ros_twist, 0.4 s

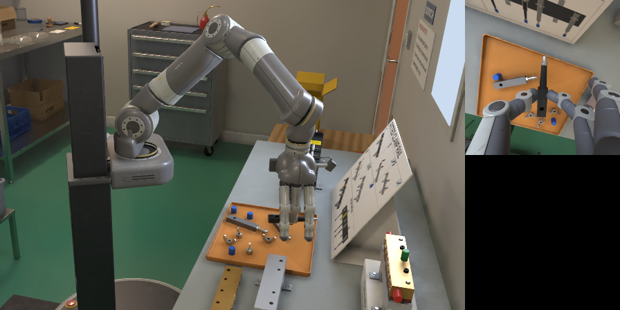R 379 -493 96, 0 0 -100, -25 -97 0, 13, tips 0 -19 175, 30 96 176, 0 17 178, -30 95 176. Base. Camera -148 -1534 730, 30 87 -38, 95 -31 5

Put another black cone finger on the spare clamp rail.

twist: {linear: {x: 0.001, y: 0.000, z: -0.001}, angular: {x: 0.00, y: -0.01, z: 1.91}}
gripper: {position: 0.000}
thumb: {thumb_x: 0.000, thumb_y: 0.000, thumb_z: 0.000}
index: {index_x: 0.000, index_y: 0.000, index_z: 0.000}
middle: {middle_x: 0.000, middle_y: 0.000, middle_z: 0.000}
ring: {ring_x: 0.000, ring_y: 0.000, ring_z: 0.000}
cmd_vel: {linear: {x: 0.000, y: 0.000}, angular: {z: 0.000}}
